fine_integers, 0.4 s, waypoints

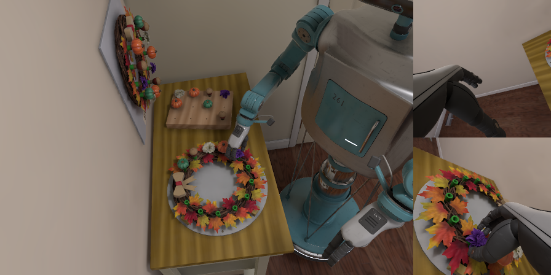R 354 -241 80, -1 0 -100, 98 21 0, 38, tips 15 20 124, 21 75 125, 4 73 125. L 421 250 357, 0 0 -100, -100 0 0, 96, tips 15 12 123, 21 -106 124, 4 -106 125. Base. Camera 743 291 1046, -27 -55 -79, -83 55 -10
35441,-24143,7963,-19649,-24442,31,3844,1502,2041,12446,2133,7451,12535,385,7321,12521,42128,24998,35698,22212,-22212,-6,9600,1520,1201,12309,2117,-10568,12423,410,-10622,12529,0,0,0

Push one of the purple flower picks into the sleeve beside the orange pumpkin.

35445,-24165,8463,-19648,-24439,35,4903,1497,1337,12446,2137,7886,12536,381,7951,12526,42175,24980,35692,22213,-22213,-7,9600,1520,1201,12309,2117,-10568,12423,410,-10622,12529,2,8,4
